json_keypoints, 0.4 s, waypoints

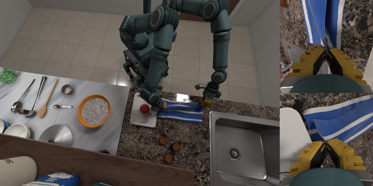R 578 -307 61, 34 30 -89, 68 58 45, 0. L 723 -75 48, 37 -52 -77, -42 64 -64, 0. Camera 667 -504 840, -29 17 -94, 58 81 -3
{"right": {"points": [537.6, -342.6, 167.6, 571.4, -312.5, 56.1, 585.1, -300.9, 65.1]}, "left": {"points": [677.8, -11.9, 140.5, 718.4, -68.1, 42.1, 726.7, -81.0, 54.9]}}

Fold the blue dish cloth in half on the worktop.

{"right": {"points": [537.5, -342.8, 167.4, 571.3, -312.7, 55.8, 584.9, -301.2, 64.8]}, "left": {"points": [677.8, -11.8, 140.6, 718.4, -68.0, 42.2, 726.7, -80.9, 55.0]}}
